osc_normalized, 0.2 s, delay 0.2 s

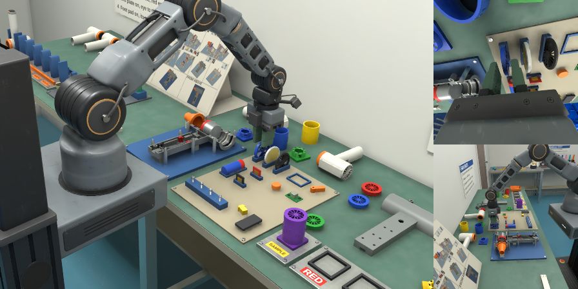R 574 -57 63, 0 0 -100, -10 -99 0, 22. Base. Camera -519 -899 787, 64 60 -48, 70 -72 4

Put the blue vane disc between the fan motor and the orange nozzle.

[-0.001, -0.002, -0.005, 0.000, 0.000, 0.000, 0.53, 0.000, 0.000, 0.000]
